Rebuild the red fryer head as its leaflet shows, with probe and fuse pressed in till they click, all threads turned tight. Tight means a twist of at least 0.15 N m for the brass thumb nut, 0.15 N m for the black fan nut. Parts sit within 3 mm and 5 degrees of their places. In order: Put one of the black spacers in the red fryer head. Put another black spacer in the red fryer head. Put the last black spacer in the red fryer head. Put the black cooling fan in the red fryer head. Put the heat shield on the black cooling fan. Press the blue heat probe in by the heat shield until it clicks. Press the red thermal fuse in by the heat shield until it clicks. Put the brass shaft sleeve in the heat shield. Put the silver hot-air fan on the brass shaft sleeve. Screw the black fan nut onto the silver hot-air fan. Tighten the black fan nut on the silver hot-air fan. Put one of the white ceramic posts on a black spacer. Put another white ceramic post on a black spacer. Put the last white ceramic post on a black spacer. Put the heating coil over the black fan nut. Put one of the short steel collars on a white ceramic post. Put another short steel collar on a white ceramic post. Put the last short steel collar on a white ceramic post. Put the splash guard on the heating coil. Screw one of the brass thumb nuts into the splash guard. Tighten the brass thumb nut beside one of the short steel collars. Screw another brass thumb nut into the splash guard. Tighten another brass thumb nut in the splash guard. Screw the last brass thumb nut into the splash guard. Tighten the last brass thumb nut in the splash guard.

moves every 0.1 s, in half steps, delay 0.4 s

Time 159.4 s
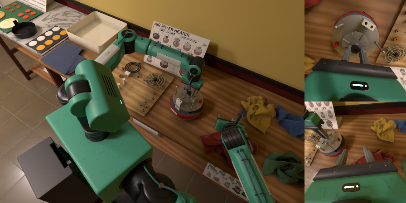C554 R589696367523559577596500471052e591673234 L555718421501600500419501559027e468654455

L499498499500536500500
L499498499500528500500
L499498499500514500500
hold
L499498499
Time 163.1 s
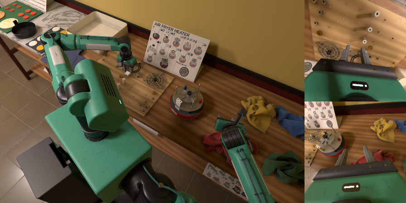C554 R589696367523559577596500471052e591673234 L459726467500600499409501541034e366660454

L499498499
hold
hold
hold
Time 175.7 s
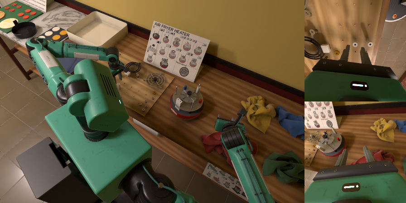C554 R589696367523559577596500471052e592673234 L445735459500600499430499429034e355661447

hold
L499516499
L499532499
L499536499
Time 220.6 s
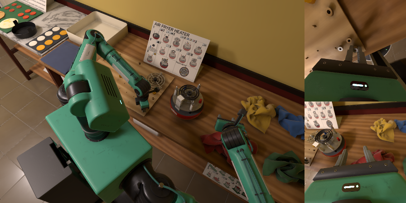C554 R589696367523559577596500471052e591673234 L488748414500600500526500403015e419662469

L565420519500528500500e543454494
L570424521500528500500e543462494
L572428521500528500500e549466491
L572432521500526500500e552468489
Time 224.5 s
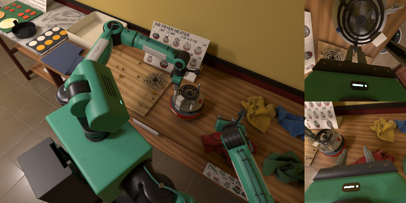C554 R589696367523559577596500471052e591673234 L537716428500600499462499407015e451647462

hold
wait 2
L497470500e500482497
L494444500e495468497
L479442497500502500500
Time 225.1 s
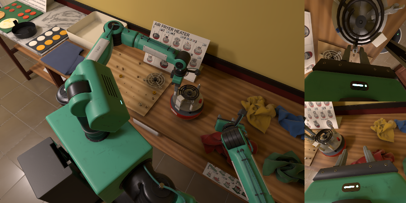C554 R589696367523559577596500471052e591673234 L537716428500600500462500407028e451647462

L459464496
L432494496500504500500
L410520495500506500500
L398538494500506500500
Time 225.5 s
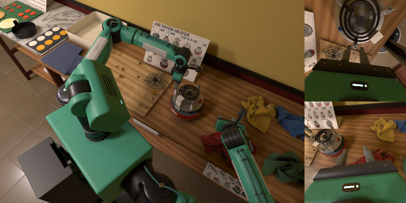C554 R589696367523559577596500471052e591673234 L535708428500600500462500408028e449642462

L398548494499506499504e418522517
L403556493499506499500
L405560493500506500500
L408564493499506501500
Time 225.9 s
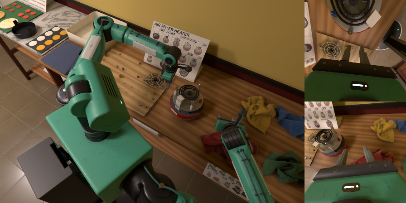C554 R589696367523559577596500471052e591673234 L519711427500600500459500409028e435644466

L411568493499506501500
L417574494500506500500
L427578493500506500500e446536497
L447576494e466530498
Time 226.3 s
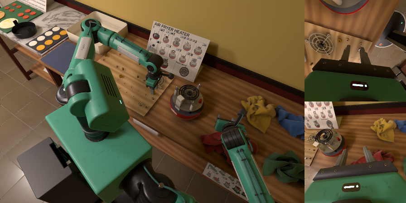C554 R589696367523559577596500471052e591673234 L499723426501600499455500411032e417651468

L468564497500502500500e486528499
L486538499e500516500
hold
hold
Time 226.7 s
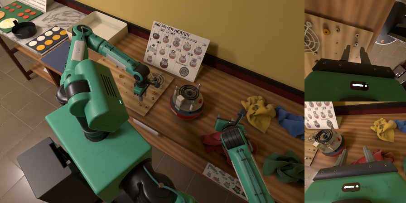C554 R589696367523559577596500471052e591673234 L484740425501600499451499413032e405658468

hold
hold
L499520499
L499538499
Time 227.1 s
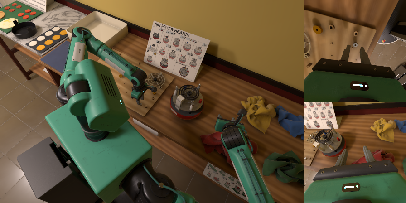C554 R589696367523559577596500471052e591673234 L482745425501600499451500413032e405660468

L497542497
L499532499
L499518499
hold
hold
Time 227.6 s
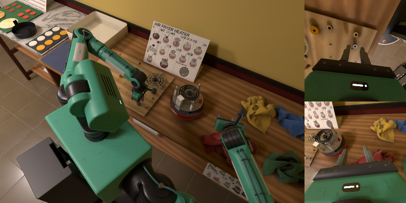C554 R589696367523559577596500471052e591673234 L482750425500600499451499413032e406663468

L499498499500502500468
hold
hold
hold
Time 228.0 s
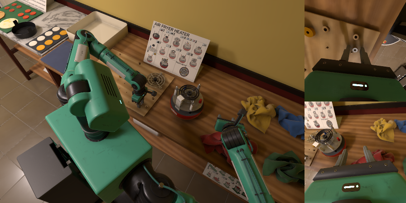C554 R589696367523559577596500471052e591673234 L483753425501600499451499413032e407664468

hold
hold
L500472500
L504442499500502500500
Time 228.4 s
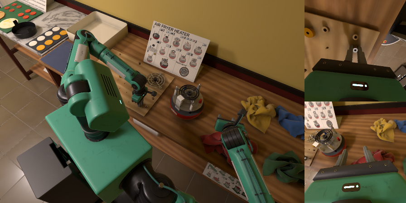C554 R589696367523559577596500471052e591673234 L483753425500600499450499413015e407664468

L520420493500510500500
L541412485500518500500e538456504
L561412478501522501500e566450505
L577420475501522501500
L585426472500522500500
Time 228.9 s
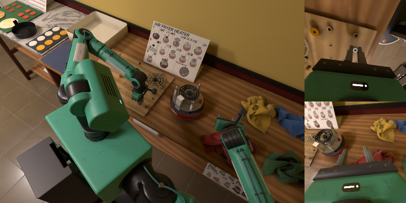C554 R589696367523559577596500471052e591673234 L484743424501600499448499415015e407660468

L588432470499522499500
L591436470499522499500
L591442470500522500500e596468481
L595446469500524500500e596468476
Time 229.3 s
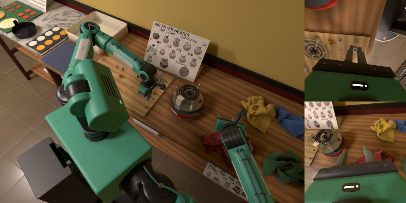C554 R589696367523559577596500471052e591673234 L500726419500600499435499424015e423651468

L598448469500524500500e597474470
L598454469500522500500e595482466
L600456468499522499500e591484461
L601462469500522497500
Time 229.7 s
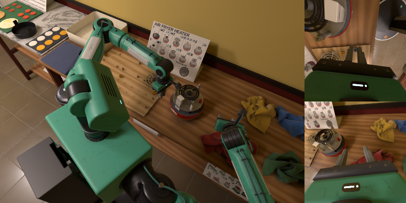C554 R589696367523559577596500471052e591673234 L519714413499600499423499436015e443644464

L601470469501522499500
L588488473500518500500
L569504479499516499500
L539522490500510497500
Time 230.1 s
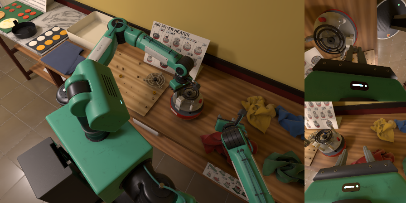C554 R589696367523559577596500471052e591673234 L541705406499600499413499450015e463640456

L513530497501506499500
L499522499e509506495
L497508500e503498497
Le500500500
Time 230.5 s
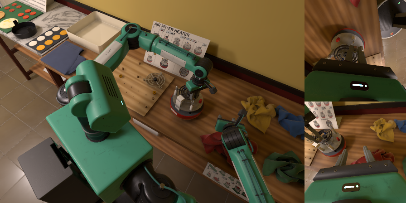C554 R589696367523559577596500471052e591673234 L557705401499600499408498460015e476643448

L497498500
hold
L496502501499500499500
L496506501497500497500
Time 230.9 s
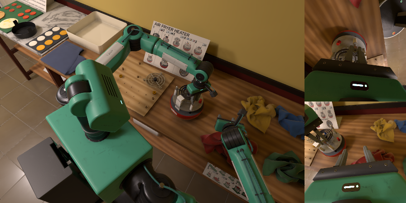C554 R589696367523559577596500471052e591673234 L557708401499600499408499461015e477643448

L497508503497500497500
L496508501
L497504500
hold
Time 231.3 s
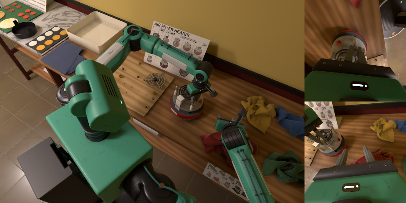C554 R589696367523559577596500471052e591673234 L557709401500600498408499461015e476644448

hold
hold
hold
hold
